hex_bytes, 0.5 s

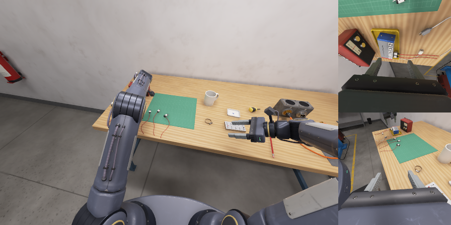R 304 468 361, -73 53 43, 51 0 86, 74. L -242 514 670, -49 81 33, -40 13 -91, 72. Camera 635, 0 70 71, 100 0 0

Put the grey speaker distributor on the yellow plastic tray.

80080380380080080052A7F78147E0800800800577
